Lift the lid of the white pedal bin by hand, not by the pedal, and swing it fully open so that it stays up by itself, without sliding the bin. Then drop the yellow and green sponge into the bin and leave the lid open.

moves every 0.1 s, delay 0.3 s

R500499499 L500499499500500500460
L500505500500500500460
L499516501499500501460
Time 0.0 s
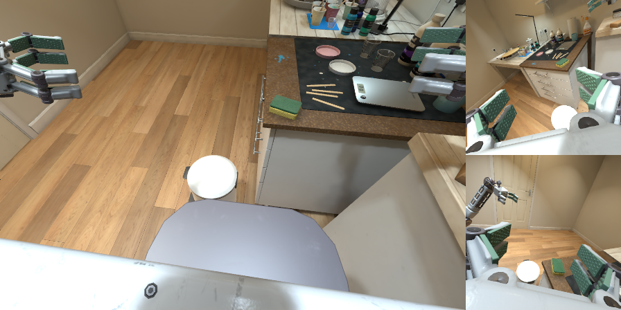C553 R572539327416519551553506585112e645527200 L423551340577531556557508418112e375614249

L498530503499499501460
L498541506498498501460
L498548507498498502460
L498551507497499502460
L498552506497499502469
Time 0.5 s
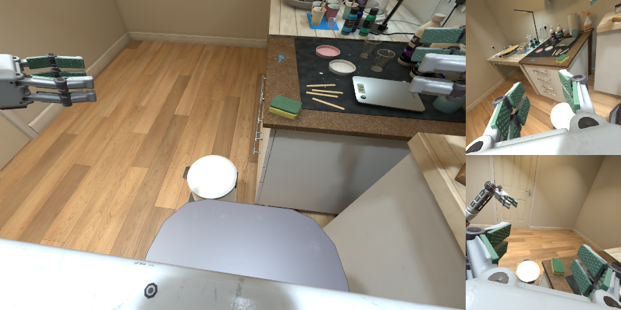C553 R572539327416519551553506585112e645527200 L422563342575533556558507419048e380618242

L497552506498498502500
L497552507498498503500
L498552507497498503500
L498552507497498502500
L497552507497498502500
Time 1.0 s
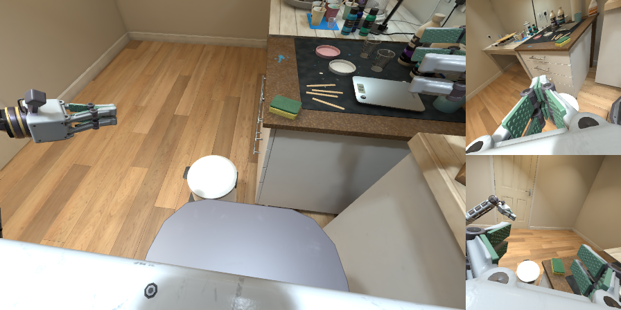C553 R572539327416519551553506585112e645527200 L421589346573538557560505420000e388623232

L497552507497498502500e512505492
L497552507498498502500e512505494
L498551507498499502500e510504496
L498551506497499503500e508504498
L497551507497498503500
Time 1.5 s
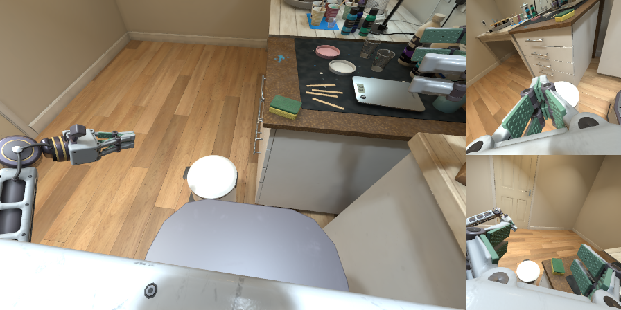C553 R572539327416519551553506585112e645527200 L420618351570543557562504421000e395626225

L497552507497498502500
L497551507498498502500
L497552507498498503500e509506506
L498551507497498502500e510506509
L498551507497498502500e509506511
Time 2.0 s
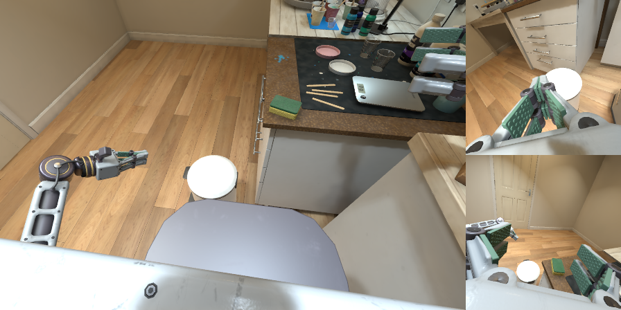C553 R572539327416519551553506585112e645527200 L419646355567548556564502423000e399628224

L497551507498498503500e508505512
L498551507498498503500e508506514
L498551507497498502500e508506517
L497552507497498502500e508506519
L497549507498498502500e508505520
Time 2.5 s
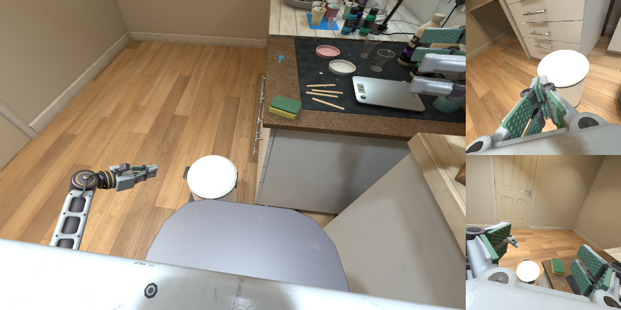C553 R572540327416519551553506585112e645527200 L418675359563553556566502425000e404631229

L498546506498498502500e507504521
L498537505498498502500e506502518
L498525503498499502500e504502513
L499512501e502501508
L500504500
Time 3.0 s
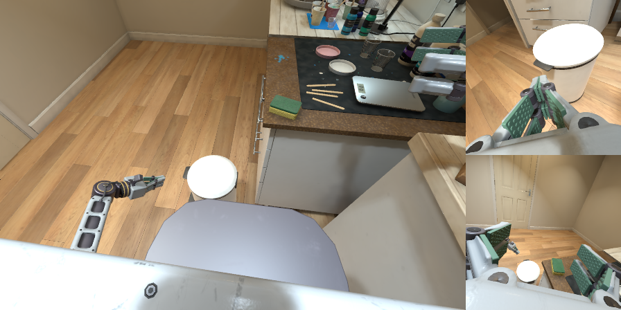C553 R572539327416519551553506585112e645527200 L417702363560557556568500427000e408634239

hold
hold
hold
hold
hold
L499498499
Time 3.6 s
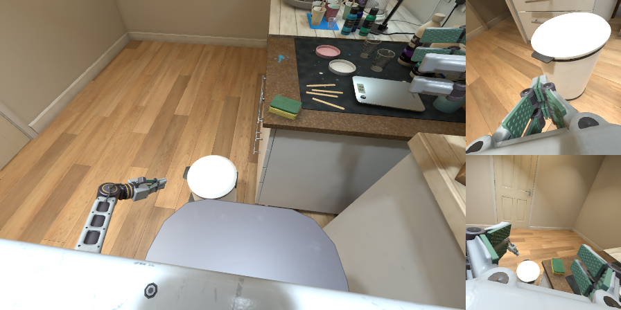C553 R572539327416519551553506585112e645527200 L417707364559559555568500427000e409635243

hold
L500498499
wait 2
L506507504
L514517509
L520525513
L522529515
L522525515
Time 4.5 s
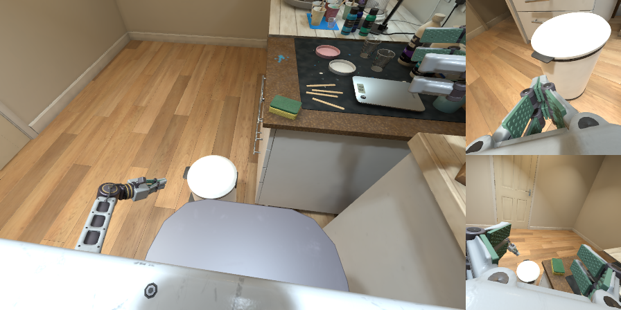C553 R572539327416519551553506585112e645527200 L417708365559559555568500427000e410635244

L521519515
L518510514
L516503513
L511493510
L507485507e504501497
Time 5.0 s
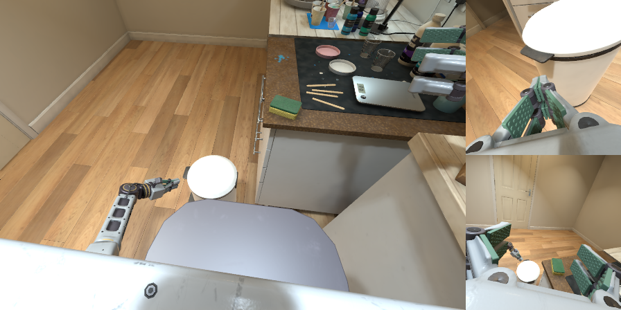C554 R572539327416519551553506585112e645527199 L430722373560558555568500427000e418635260

L503478503
L502473501
L503466500
L505458500500500501500
L510451500500502501500e493500483
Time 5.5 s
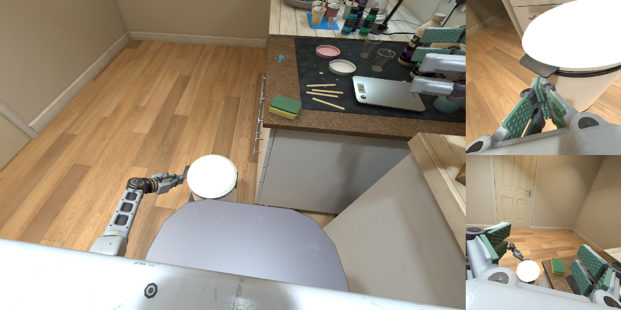C554 R572539327416519551553506585112e645527199 L434718377559559555568500427000e419636259

L515448499499504501500e494499488
L520448499498505501500e494499492
L524450499498505502500e494499496
L528452498499505502500e496499499
L532453497499505502500e499499503
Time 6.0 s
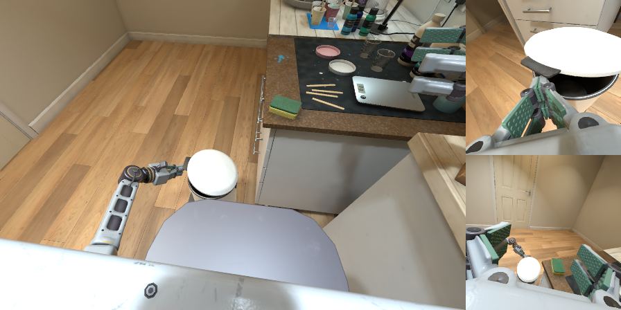C553 R572540327416519551553506585112e645527199 L438696377559561553566501425000e415636249

L535457497498505501500e502500506
L539461497498505501500e505501510
L542465496499505502500e508501512
L545469495499505502500e510501513
L548473495498505502500e514502515
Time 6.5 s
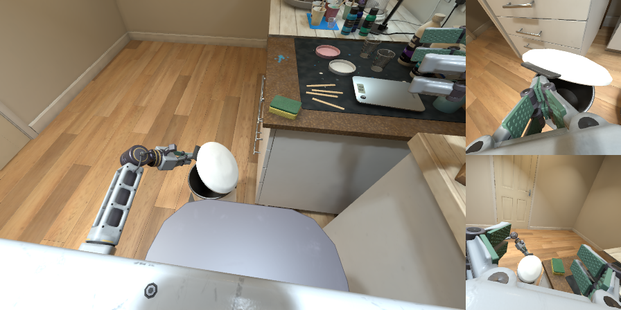C553 R572540327416519551553506585112e645527199 L454671376561565546560501420000e413636249

L548478495498505501500e516502517
L546483495499505501500e517501516
L540489496499504501500e516500513
L533493496499503501500e514500511
L525496497499502501500e511500509
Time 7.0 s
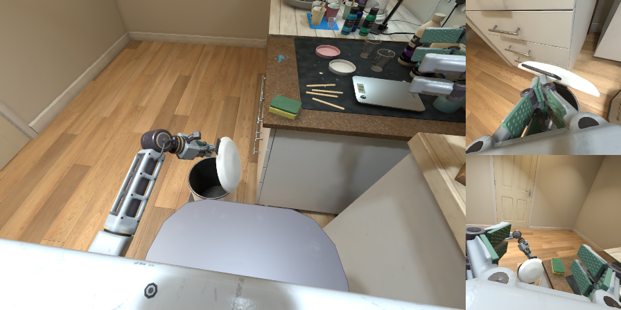C553 R572539327416519551553506585112e644527199 L479656374562569538552501415000e419636255

L520497497e510501506
L516497498500501500500e509500505
L514498497
L512498497
L507499498
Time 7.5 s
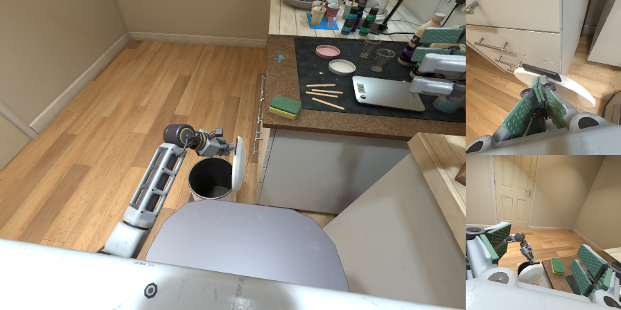C554 R572540327416519551553506585112e644527199 L496653372562571534548500412000e426637260

hold
hold
hold
hold
hold
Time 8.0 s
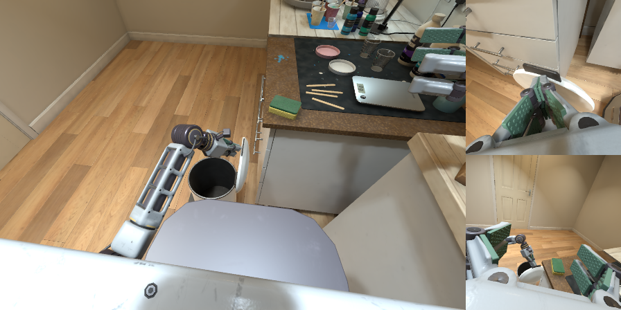C553 R572540327416519551553506585112e644527199 L501653371562571534548500412000e428637261

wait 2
L494488500499499501500
L489476501498496502540
L488462502496494503540e503497514
L491452502495493504540e508496521
L496444502495491504540e502491532
L501443502494491504540e488483544
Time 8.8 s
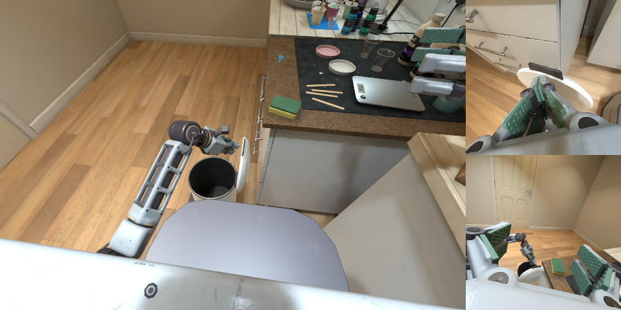C554 R572540327416519551553506585112e644527199 L498648371560572535550500413000e427636262

L505443501494491504540e480475553
L506443501494491505540e489472553
L511445502494490505528
L519448503493490505500
L529454505492489506500
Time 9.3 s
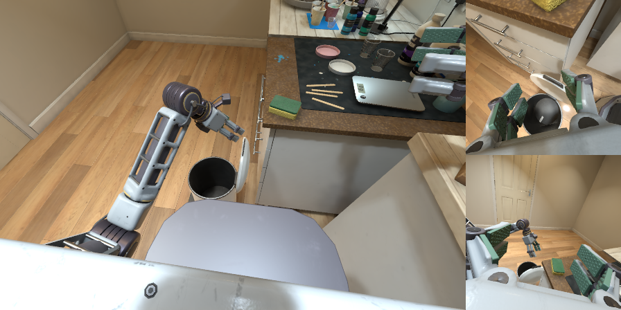C554 R572539327416519551553506585112e644527199 L498618372547581536565496424094e423627286

L537460506493489506500
L543470506494489505500e536463537
L546479507494490505500e525458535
L546486508495491504500e519455532
L545491507496493503500e517455527
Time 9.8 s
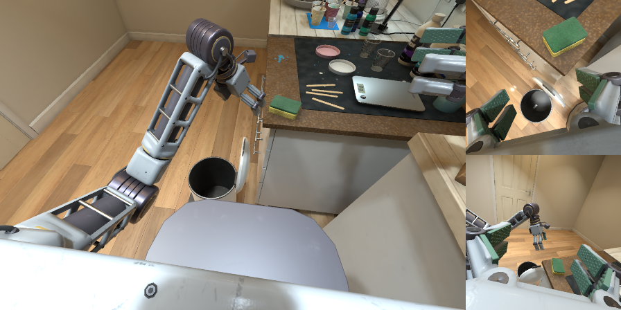C554 R572540327416519551553506585112e644527199 L513594375532589532579494439112e442609309

L535496505497495502500e513464519
L523498504498496501500e508474512
L511499502e504487506
hold
hold
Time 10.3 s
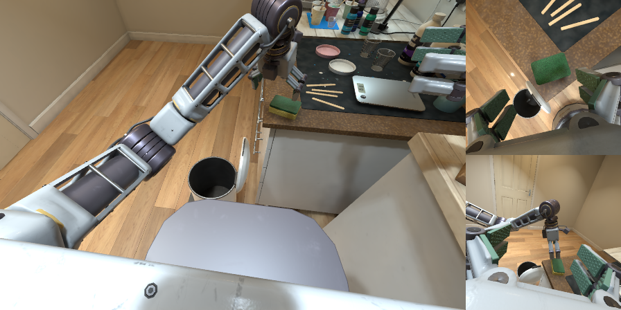C554 R571539326416519551553506585112e644526199 L533589378520594528587496451112e449591320

L499499499
L500500499
L505507501e499497501
L510517504500501499500e497494503
L512524507e495492504
